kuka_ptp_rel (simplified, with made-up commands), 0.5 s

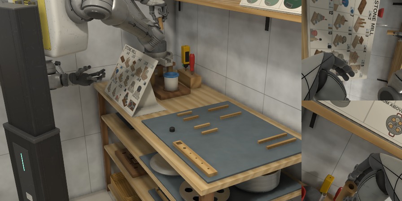R joints 60 5 -41 85 -4 -105 79, 744 20 1207, 29 3 -96, 85 -48 24, 18, tips 15 31 134, 26 67 135, 7 64 135, -11 47 60. L joints -39 19 -19 131 107 -32 36, 296 62 1030, 20 -85 49, -85 10 52, 73, tips 11 -6 134, 26 -95 135, 7 -96 136, -11 -44 71. Torso joints 887. Base. Camera -758 -1212 1520, 70 61 -37, 65 -76 -3

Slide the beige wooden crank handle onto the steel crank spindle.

R: PTP_REL {A1 7.28, A2 -4.88, A3 -1.69, A4 -15.09, A5 1.14, A6 1.26, A7 7.99}
R: GRIP(2.8)
R: SET_index({index_x -0.1, index_y -1.2, index_z -0.5})
L: PTP_REL {A1 -0.01, A2 0.03, A3 -0.18, A4 0.14, A5 -0.26, A6 0.18, A7 0.14}
L: GRIP(73.6)
